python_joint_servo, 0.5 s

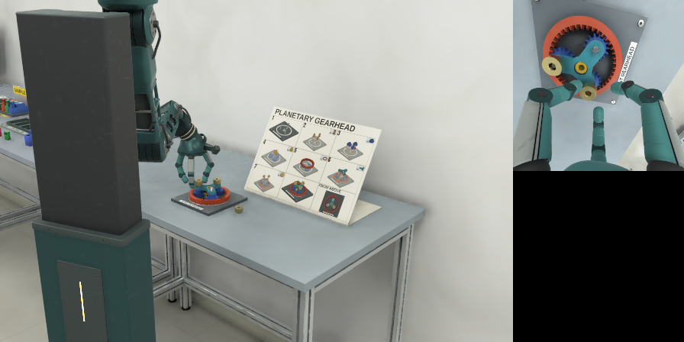R joints -18 14 87 -33 -79 -123, 500 73 71, 1 0 -100, -77 63 0, 49, tips 0 -37 154, 27 15 153, -26 15 153. Torso joints 822. Base. Camera -1075 -761 745, 88 34 -34, 37 -93 1
arm.servo_j([-0.312, 0.250, 1.521, -0.584, -1.375, -2.143])
arm.gripper.move(0.049)
arm.move_thumb(0.000, -0.037, 0.154)
arm.move_index(0.027, 0.015, 0.153)
arm.move_middle(-0.026, 0.015, 0.153)
torso.move(0.822)
base.move(0.000, 0.000, 0.000)

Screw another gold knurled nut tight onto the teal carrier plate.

arm.servo_j([-0.350, 0.180, 1.615, -0.594, -1.423, -2.128])
arm.gripper.move(0.043)
arm.move_thumb(0.000, -0.027, 0.152)
arm.move_index(0.027, 0.016, 0.153)
arm.move_middle(-0.027, 0.015, 0.153)
